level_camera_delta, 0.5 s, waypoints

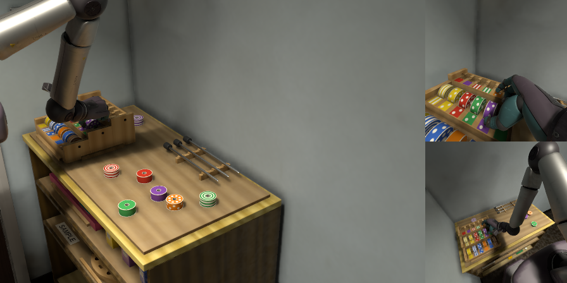R -384 677 1464, -15 79 59, 70 -34 63, 43, tips 16 7 124, 15 86 126, 7 44 71, -10 41 63, -22 40 57. Base. Camera 784, 0 46 89, 100 0 0

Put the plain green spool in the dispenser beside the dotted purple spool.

R510469474481503490499t499500500i500501500m500500503r500499503l501499502 B500500500
